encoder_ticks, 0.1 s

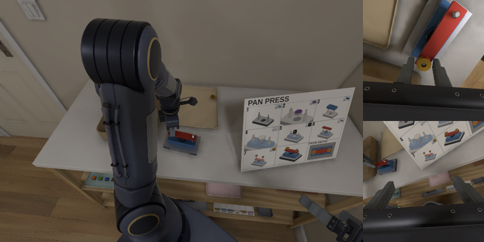R joints 7 -29 2 140 33 43 131, 306 -149 255, 52 56 -64, 42 -82 -38, 110. L joints -27 21 -57 117 -1 42 112, 351 350 88, -1 0 -100, -67 -75 1, 34. Torso joints 497. Base. Head 38 51. Camera 31 47 685, 50 39 -78, 62 -79 0
2132,1721,2068,3636,2429,2532,3542,110,1739,2283,1396,3382,2038,2530,3322,34,497,0,0,2048,2481,2626

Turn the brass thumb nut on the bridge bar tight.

2132,1721,2067,3636,2429,2533,3542,110,1680,2317,1314,3388,2111,2523,3563,34,497,0,0,2048,2479,2626
